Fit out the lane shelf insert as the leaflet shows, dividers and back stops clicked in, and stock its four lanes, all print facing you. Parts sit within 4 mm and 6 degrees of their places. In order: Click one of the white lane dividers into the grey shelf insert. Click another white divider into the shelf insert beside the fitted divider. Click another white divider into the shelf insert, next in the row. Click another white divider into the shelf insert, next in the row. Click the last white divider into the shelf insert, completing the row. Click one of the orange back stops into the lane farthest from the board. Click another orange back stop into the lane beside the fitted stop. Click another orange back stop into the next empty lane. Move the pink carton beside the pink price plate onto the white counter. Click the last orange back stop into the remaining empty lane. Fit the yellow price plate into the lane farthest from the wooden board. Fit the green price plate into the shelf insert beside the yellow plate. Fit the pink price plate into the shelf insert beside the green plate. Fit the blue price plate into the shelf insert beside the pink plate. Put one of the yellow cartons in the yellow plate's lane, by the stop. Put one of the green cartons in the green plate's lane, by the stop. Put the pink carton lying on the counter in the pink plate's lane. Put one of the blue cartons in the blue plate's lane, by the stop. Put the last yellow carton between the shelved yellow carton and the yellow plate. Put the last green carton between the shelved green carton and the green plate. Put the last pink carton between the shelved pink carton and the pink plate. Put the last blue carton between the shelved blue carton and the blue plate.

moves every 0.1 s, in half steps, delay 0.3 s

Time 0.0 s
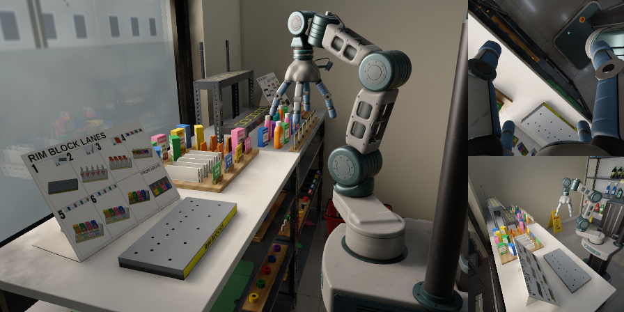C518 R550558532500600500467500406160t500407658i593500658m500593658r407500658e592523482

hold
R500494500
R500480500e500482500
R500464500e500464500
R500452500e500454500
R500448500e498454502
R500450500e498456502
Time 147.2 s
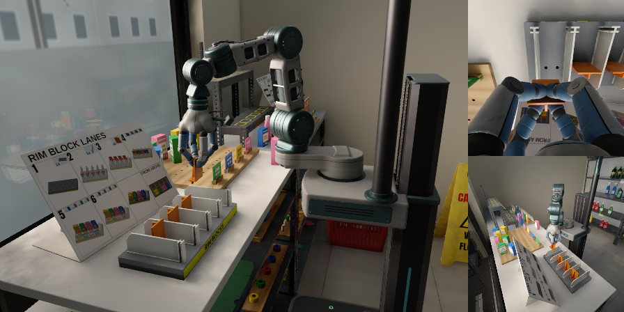C518 R469589506495600500409495458004t500489655i511500656m500512657r487500656e535506542

R500524502i464501471m498461467r538501469
R502508502500500500500t499521487i464501471m498461467r538501469
Rt499521487i464501471m498461467r538501469
Rt499521486i464501470m498461466r538501468
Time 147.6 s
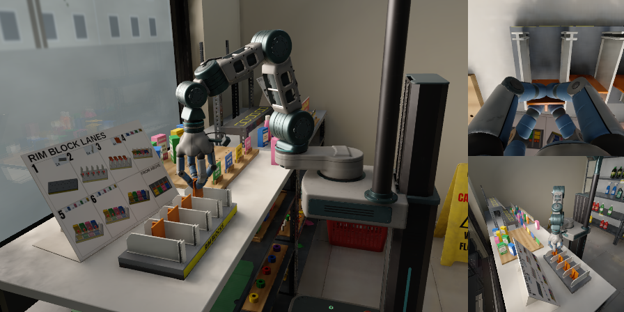C518 R469602502500600501409500458004t500489655i511500656m500512657r487500656e527508535

Rt499521486i464501470m498461466r538501468
Rt499521486i464501470m498461466r538501468
R500502502498500504500t499521487i464501471m498461467r538501469
R498506502497502506500t499521487i464501471m498461467r538501469
R500508502t499521487i464501471m498461467r538501469
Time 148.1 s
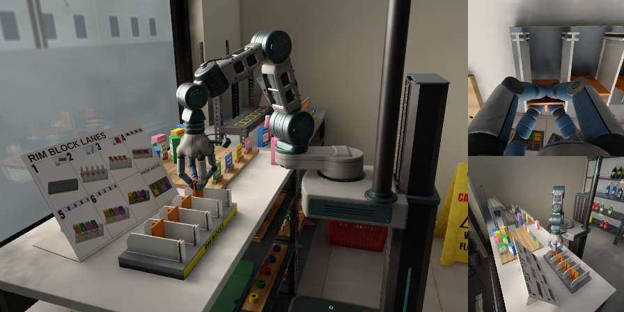C518 R469603503500600501409500458004t500489655i511500656m500512657r488500656e526508535

R500510500i464501470m498461466r538501468
R500510500t499521487i464501471m498461466r538501469
R500510500t499521487i464501471m498460466r538501469
R500510500t499521487i464501471m498460466r538501469
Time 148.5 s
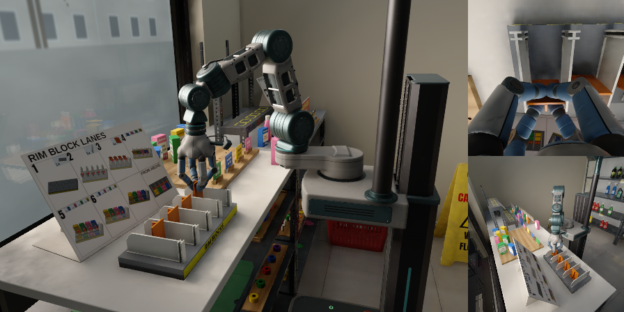C518 R469604503497600499409497459004t500489655i511500656m500512657r488500656e527508536

R500512500t499521487i464501471m498460466r538501469
R500512500t499521487i464501471m498460466r538501469
R502510500t499521487i464501471m498460466r539501468
R500510500t499521487i464501471m498460466r539501468
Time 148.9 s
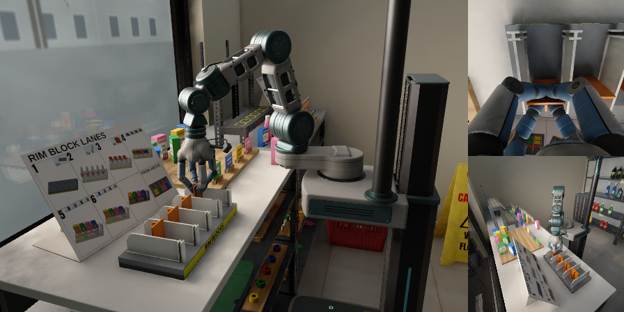C518 R469606503497600499409497459004t500489655i511500656m500512657r488500656e526508535

R500510500t499521487i464501471m497460466r539501468
R500510500t499521487i464501471m497460466r539501468
R500512500t499520487i465501471m497460466r539501468
R500510500500500500500t499520487i465501471m497460466r539501468
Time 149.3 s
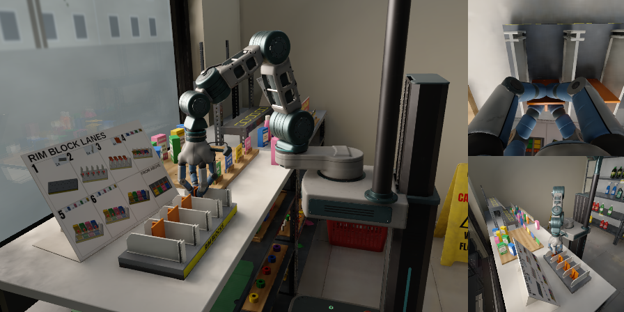C518 R469609503497600500409497459004t500489655i511500656m500512657r488500656e525509535

Rt499520487i465501471m497460465r538501468
Rt499520487i465501471m497460465r539501468
Rt499520487i465501471m497460465r539501468
Rt499520487i465501471m497460465r538501468
R500502500t499520487i465501471m497460465r539501468
R500496500t499520487i465501471m497460465r539501468
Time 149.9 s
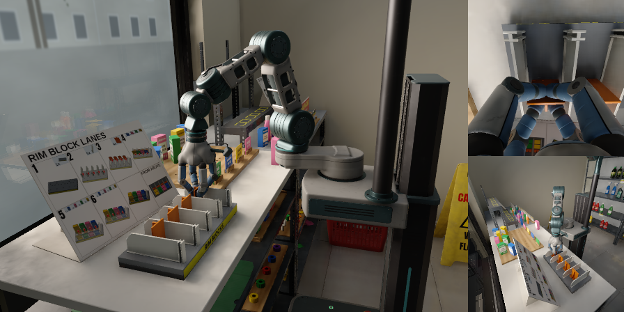C518 R469609503496600499409496459004t500489655i511500656m500512656r488500656e525509535

Rt499520488i465501471m497460465r539501468
Rt499520488i465501471m497460465r539501468
Rt499520488i465501472m497460465r539501468
Rt499520488i465501472m497460465r539501468
Rt499520488i465501472m497460465r539501468
Rt499520488i465502472m497460465r539501468
Rt499520488i465502472m497460465r539501468
Rt499510494i481501488m498477485r522501486
Rt500500499i500500499m500499500r501500500
Rt500498500i502500500m500502500r498500500
Rt500496500i504500500m500504500r496500500
Rt500492500i508500500m500508499r493500499
Rt500491501i509500500m500509499r492500500
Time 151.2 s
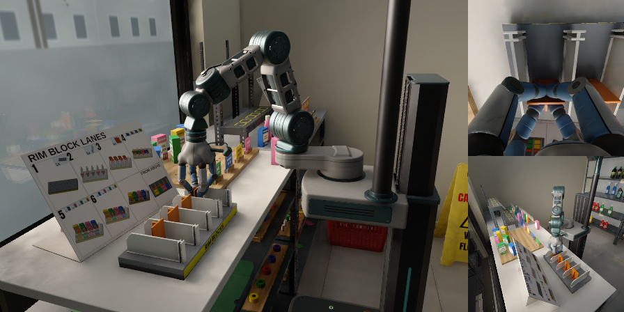C518 R469609503497600499409497459006t500488656i512500656m500513657r487500657e525509535

Ri507500501m500506500
Ri503500501r498500501
Rt500499501m500500501
hold
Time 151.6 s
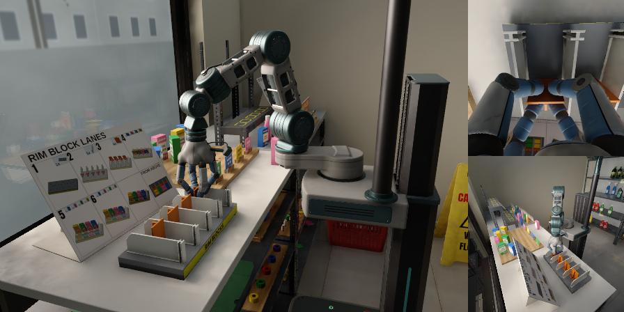C518 R469608503497600499409497459021t500480656i519500656m500520657r480500656e526508535

R500492500
R500476500
R502458504
R503444508
R508440527
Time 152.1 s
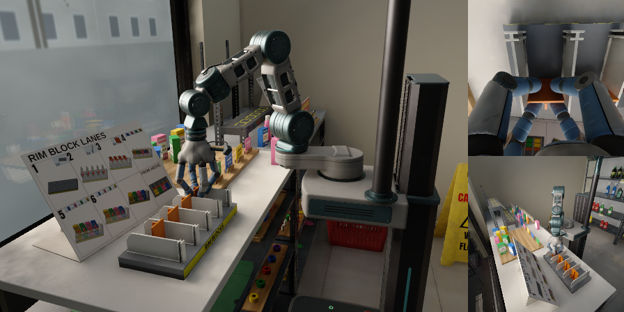C518 R469607503497600499409497459027t500477657i522500657m500523658r478500657e526508535

R513442551e536492546
R521452576
R525462595
R529472601
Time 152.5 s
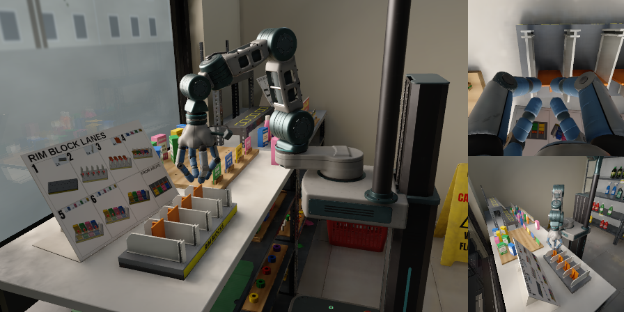C518 R469597505497600499409497459026t500477657i522500657m500523658r478500657e531507539

R528480603
R528484607500500496500
R528486607
R528488605
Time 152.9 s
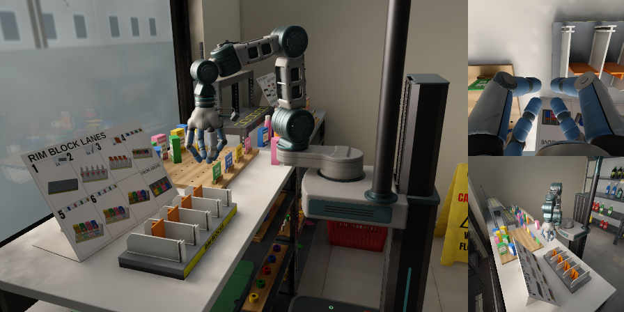C518 R475588526496600499409496459026t500477657i522500657m500523658r478500657e541505551

R528488605
R528490605502500498500
R530494607
R528496605
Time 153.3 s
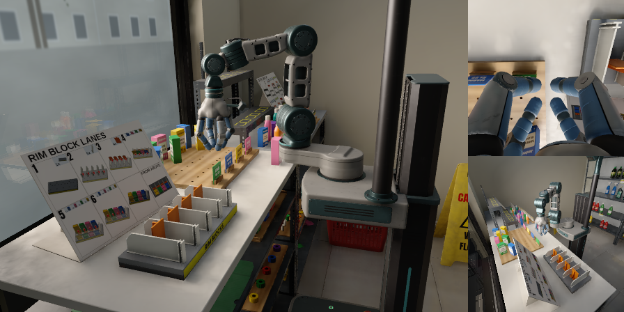C518 R481585549498600499409497458026t500477657i522500657m500523658r478500657e551505560

R528496605
R528500605502500498500
R530504607
R528510605
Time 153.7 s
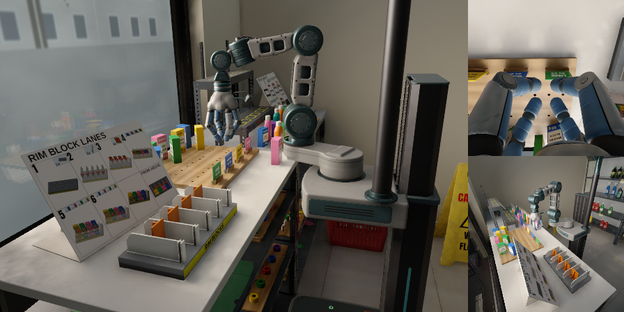C518 R487584572498600499409498458026t500477657i522500657m500523658r478500657e559505566

R528514605
R526522603
R527532601502500498500
R524540591
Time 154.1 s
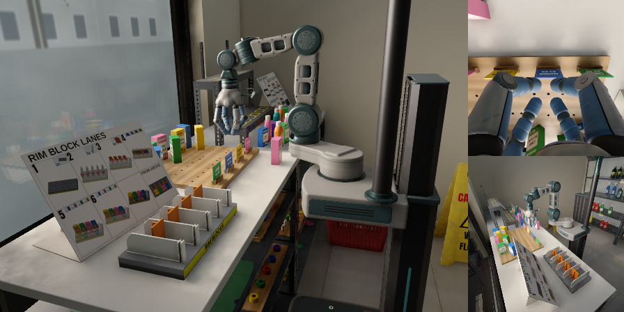C518 R494585594499600499409499458026t500477657i522500657m500523658r478500657e561505571

R519550572
R514552547
R506544521
R502530504
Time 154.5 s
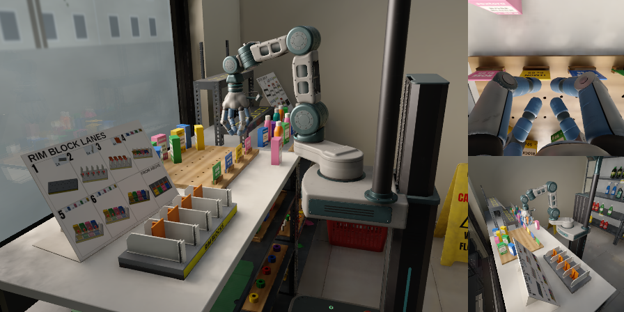C518 R499592615500600500409500458026t500477657i522500657m500523658r478500657e558505578

hold
hold
hold
R498500500
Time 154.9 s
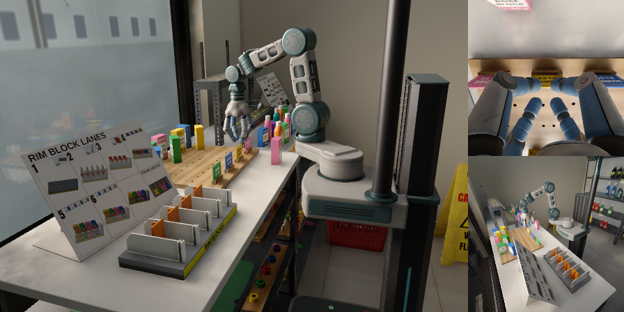C518 R500600619500600500409500458026t500477657i522500657m500523658r478500657e555506583

R498502500
R498512498500498500500
R498522498
R496534498500498500500
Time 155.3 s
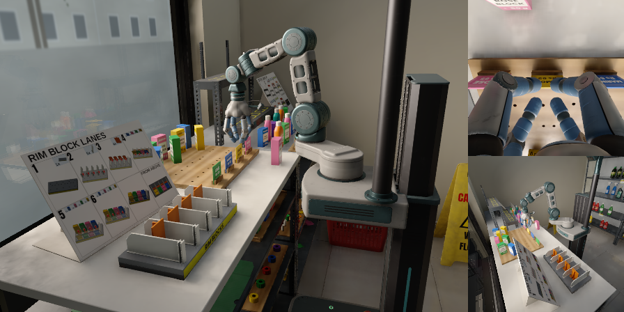C518 R500600619500600500409500458026t500477657i522500657m500523658r478500657e555506582

R498540498
R498536498500498500500
R500526498
R500514500
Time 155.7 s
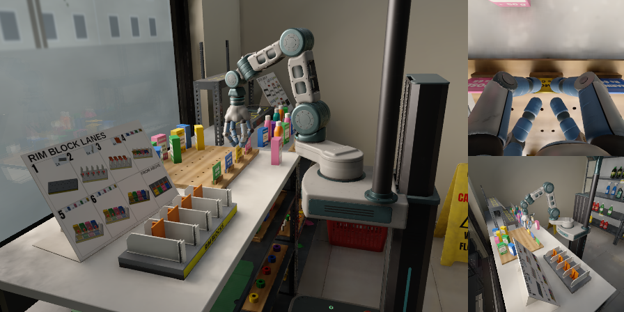C518 R500606619500600500410500457026t500477657i522500657m500523658r478500657e553507584

hold
hold
R500500500
hold
